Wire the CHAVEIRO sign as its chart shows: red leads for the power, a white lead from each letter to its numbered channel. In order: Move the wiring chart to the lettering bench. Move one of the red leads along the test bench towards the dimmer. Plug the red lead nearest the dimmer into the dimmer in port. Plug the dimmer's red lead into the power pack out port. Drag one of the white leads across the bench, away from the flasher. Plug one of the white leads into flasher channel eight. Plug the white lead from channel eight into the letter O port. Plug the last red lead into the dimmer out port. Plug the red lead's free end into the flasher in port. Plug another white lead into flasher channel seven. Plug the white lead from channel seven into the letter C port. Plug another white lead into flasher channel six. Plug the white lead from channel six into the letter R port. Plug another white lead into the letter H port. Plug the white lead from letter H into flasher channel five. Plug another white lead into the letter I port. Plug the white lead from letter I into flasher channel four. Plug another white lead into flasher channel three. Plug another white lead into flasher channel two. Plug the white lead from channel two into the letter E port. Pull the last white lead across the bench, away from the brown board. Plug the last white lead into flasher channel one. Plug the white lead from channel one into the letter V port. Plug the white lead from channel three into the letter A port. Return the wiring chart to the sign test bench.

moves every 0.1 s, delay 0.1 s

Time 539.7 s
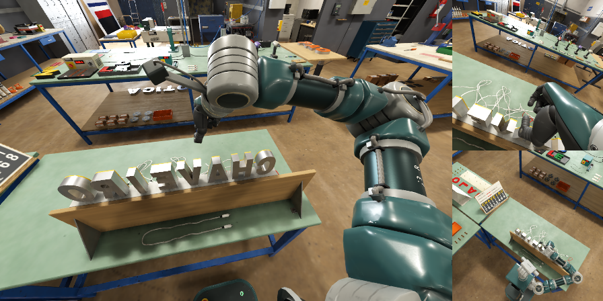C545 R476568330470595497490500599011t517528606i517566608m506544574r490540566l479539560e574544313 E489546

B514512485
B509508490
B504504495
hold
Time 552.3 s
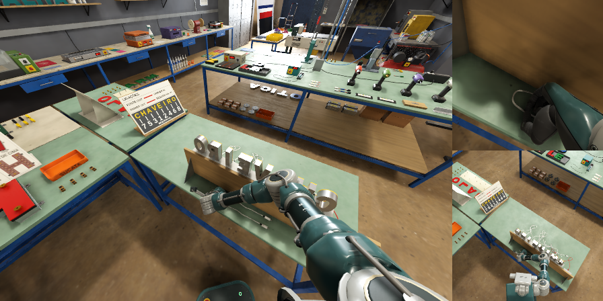C545 R480702351483598511555500583000t518538607i519551608m506544574r490540566l479539560e540607310 E489546

Rt501506497i502493496m500500497r500500497l501500497
Rt500507497i501493496m500500497
Rt500507497m500500497r500500497l501500497
Rm500500497r500500497
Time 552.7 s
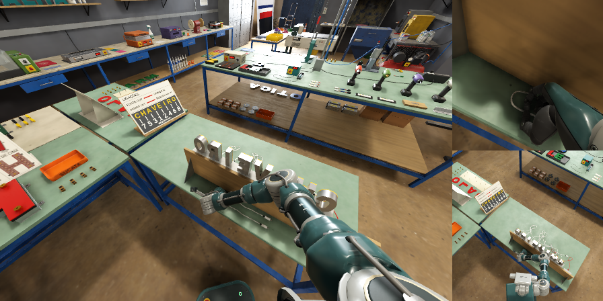C545 R480703351483598511555500583000t519538606i522550608m506544571r490540563l479539557e540607310 E489546

Rm500500497l500500497
Rm500500497r500500497l500500498
Rm500500497l500500498
Rm500500497r500501497l500501498
R500498498m500500497l500501498
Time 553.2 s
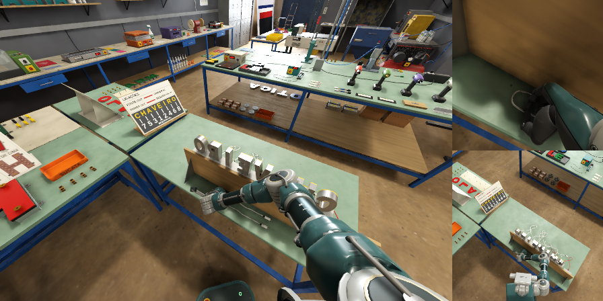C545 R480703351483598511555500584000t518538606i520551608m506544567r490540560l479539554e540607310 E489546

R500493498m500500497
R499487499m500501498r500501498l500501499
R499483499t500505497i500495496m500501498l500501499
R500478499t500503498i500496497m500501500r499502500l500501500
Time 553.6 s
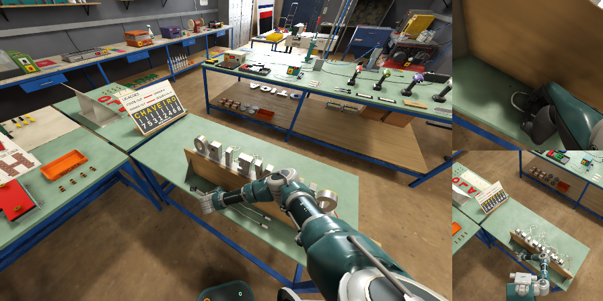C545 R480700350483598511555500584000t518538607i520551608m506544564r490541557l479540552e542605310 E489546

R500475499m500500502l500500501e507486508
R499483499r500501502
Rm500499503r500500502l501499502
hold
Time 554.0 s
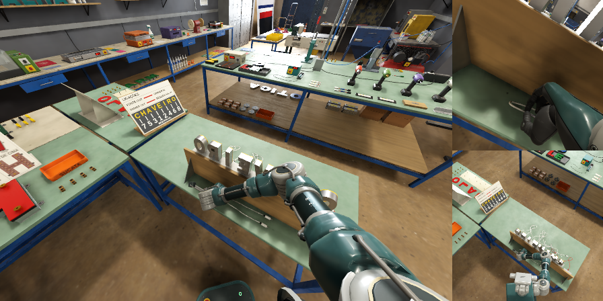C545 R480691351483598511555500583000t518538606i520551608m506545565r490542558l478541552e545601313 E489546

hold
hold
hold
hold
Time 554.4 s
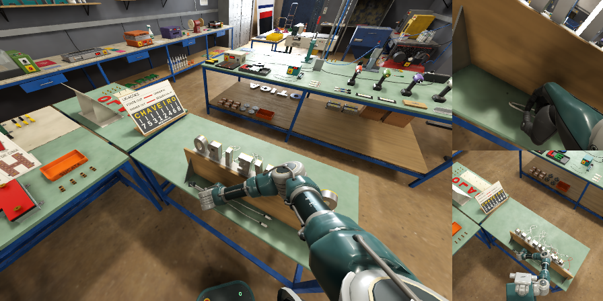C545 R480691350483598511555500583000t518538606i520551608m506544566r490542559l479540554e545601313 E489546

R499500499
hold
hold
R499497498
